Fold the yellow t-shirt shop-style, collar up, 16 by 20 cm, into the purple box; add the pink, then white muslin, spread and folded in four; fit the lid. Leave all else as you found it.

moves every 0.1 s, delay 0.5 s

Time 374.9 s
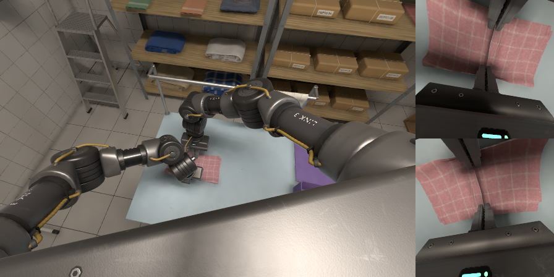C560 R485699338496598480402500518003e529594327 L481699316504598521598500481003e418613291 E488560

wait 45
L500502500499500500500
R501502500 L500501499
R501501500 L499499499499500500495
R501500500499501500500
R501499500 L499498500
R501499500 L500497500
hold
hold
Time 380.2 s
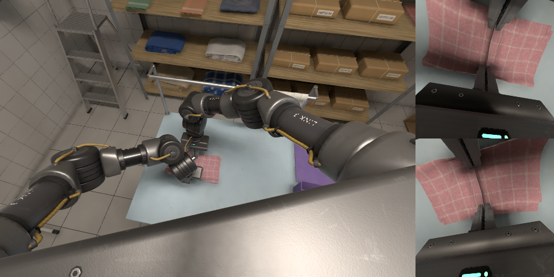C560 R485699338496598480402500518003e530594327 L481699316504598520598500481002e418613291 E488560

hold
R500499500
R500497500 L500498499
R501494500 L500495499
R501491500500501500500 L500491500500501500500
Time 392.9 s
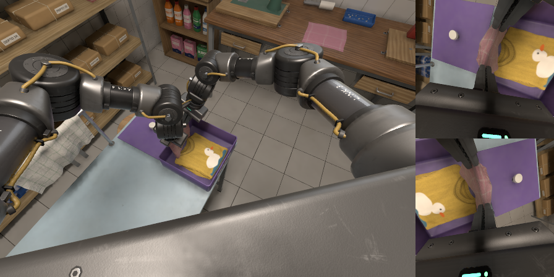C560 R475667361463593498421470554003e554580339 L464667341484593534586530458002e425570315 E488560

R515510492 L514510491
R515511492 L514511491
R515512492 L515512491
R515512492500499499500 L514512492
R515512492e510503498 L514512492499500499500
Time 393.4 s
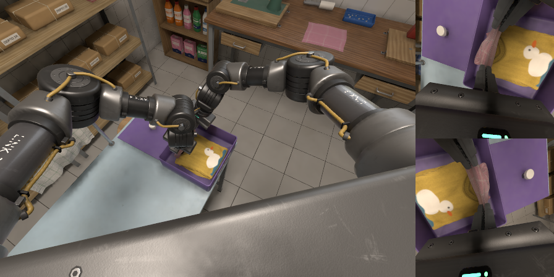C560 R483672357463593499421470554003e563583338 L472672337484593534586530458002e433574314 E488560

R514512492499500499500 L514512491
R514511492 L515511491
R515511492 L515511491500500499500e509514494
R515511492500500499500 L515511492e506518492
R515511491 L515512491499501499500e507517492
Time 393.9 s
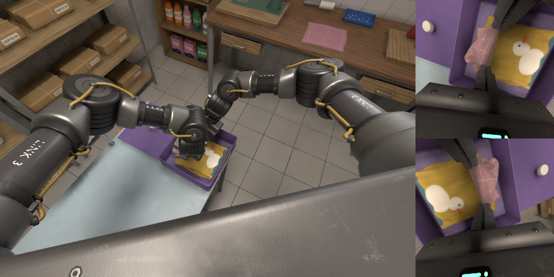C560 R490677353464593498421470553003e569586336 L479677333484593534586530458002e440580312 E488560

R515511492500499499500 L514511491499501499500
R515511492499499499500 L514510492
R515511492499500498500 L516510491499500499500e509514492
R515510492 L515510491499500499500e506517491
R512508493 L511508493e503514492
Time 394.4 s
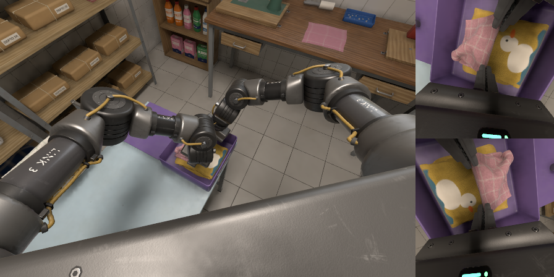C560 R498683348465594497420472554003e575589334 L487683329486593533586528458002e445587309 E488560

R508505495500500499500 L508506495500500499500e503507495
R504502498
hold
hold
hold
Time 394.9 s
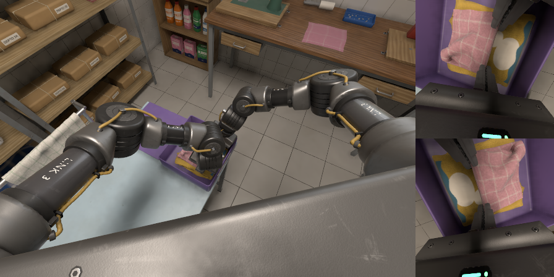C560 R505689344467594496420474553003e580591332 L494689325488594532586526457002e449594305 E488560

hold
hold
hold
R501500499499499499505 L501500499499500499510
R502500499499499498508 L502500498499501498500
R503500499499500498500 L502500498499501498500
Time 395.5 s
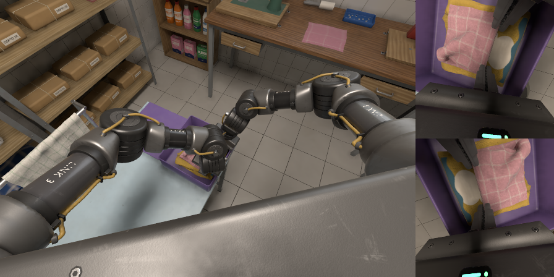C560 R507690343468595496419474553003e580592332 L495690324488594532586526457002e450595304 E488560

R502500498499500498506 L502500499499501498510
R503500498498499498500 L503500499499500498500
R503500498498499498505 L503500498499500498506
R503500498499500498500 L503500498499500498500
R502500498499500498506 L503500498498501498505
R502499498499499498500 L503499498498501497500
